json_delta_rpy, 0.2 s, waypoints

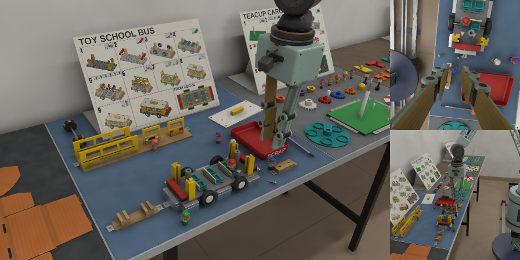R 323 -532 111, 2 -1 -100, 2 -100 1, 29. Base. Camera 860 -19 579, -44 -72 -54, -86 51 2

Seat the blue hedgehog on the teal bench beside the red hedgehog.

{"arm": {"position": {"x": -8.7, "y": 0.8, "z": -26.3}, "rotation": {"roll": 0.1, "pitch": 1.1, "yaw": 0.0}}}
